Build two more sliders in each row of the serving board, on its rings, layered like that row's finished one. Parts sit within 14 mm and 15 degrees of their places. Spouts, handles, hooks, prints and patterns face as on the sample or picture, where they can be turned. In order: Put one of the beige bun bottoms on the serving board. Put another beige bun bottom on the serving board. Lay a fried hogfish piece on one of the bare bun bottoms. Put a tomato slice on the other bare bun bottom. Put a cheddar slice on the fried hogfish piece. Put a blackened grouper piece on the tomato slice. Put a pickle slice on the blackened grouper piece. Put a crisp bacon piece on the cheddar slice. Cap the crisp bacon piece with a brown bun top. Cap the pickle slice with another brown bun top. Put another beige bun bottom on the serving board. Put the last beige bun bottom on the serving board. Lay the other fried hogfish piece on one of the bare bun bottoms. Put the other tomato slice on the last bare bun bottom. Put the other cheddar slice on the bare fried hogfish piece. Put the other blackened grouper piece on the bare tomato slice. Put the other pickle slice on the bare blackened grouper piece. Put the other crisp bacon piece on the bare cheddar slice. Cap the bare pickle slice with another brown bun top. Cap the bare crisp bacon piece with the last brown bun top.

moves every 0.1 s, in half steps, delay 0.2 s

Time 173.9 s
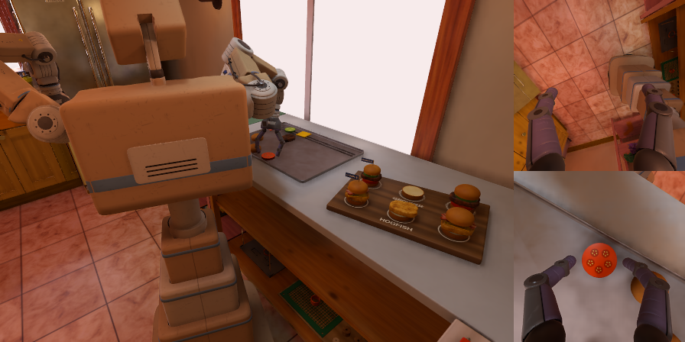C529 R508637534485594469411500545071t500456646i500544647e483537532 L325591498500600500597500525126t500575646i500426647e313512445

Rt500501500i500501500
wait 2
Rt500505500i500495500
hold
Rt500505500
Rt500505500i500495500
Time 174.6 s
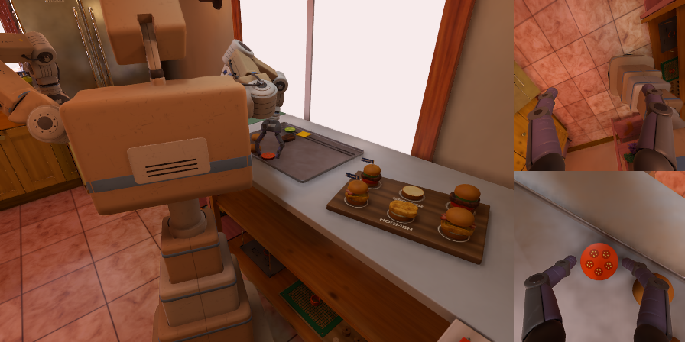C529 R507638534484594469411500545067t500458646i500542646e483537532 L325591498500600500597500525126t500575646i500426647e313512445

Rt500505500i500495500
Rt500505500i500495500
Rt500505500i500495500
Rt500505500i500495500
Rt500502500i500496500
Rt500503499i500494499
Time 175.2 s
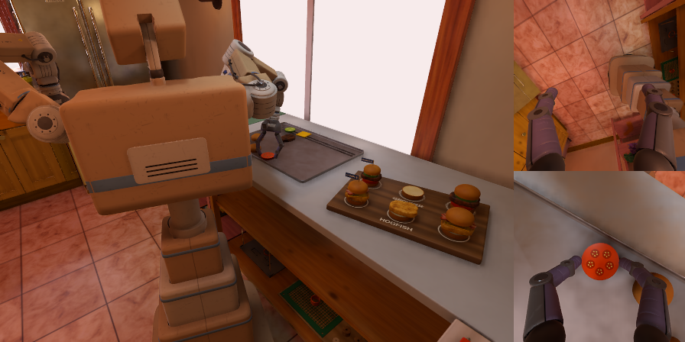C529 R507638534485594469411500545056t500465646i500538646e483537532 L325591498500600500597500525126t500575646i500426647e313512445

R502492499
R502478499t500504499i500493499
R504456496i500494500
R507434492500498500500
R523426480500492500500
R548436458500480500500
